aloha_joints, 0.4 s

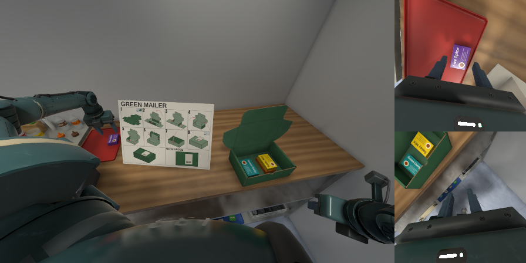R joints 16 36 -22 139 32 -108 39, 385 -205 143, 44 5 -90, 10 -99 -1, 32. L joints 80 86 -103 60 99 -62 17, 352 706 78, 10 10 -99, 69 -73 -1, 60. Torso joints 442. Base. Head 28 42. Camera 103 39 557, 66 35 -67, 47 -88 0
[1.390, 1.495, -1.800, 1.044, 1.726, -1.080, 0.289, 0.55, 0.273, 0.633, -0.392, 2.420, 0.556, -1.879, 0.682, 0.29, 0.442, 0.000, 0.000, 0.000, 0.488, 0.735]

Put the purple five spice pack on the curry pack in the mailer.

[1.280, 1.436, -1.836, 0.982, 1.820, -0.963, 0.266, 0.55, 0.274, 0.632, -0.392, 2.420, 0.556, -1.879, 0.682, 0.29, 0.442, 0.000, 0.000, 0.000, 0.487, 0.735]
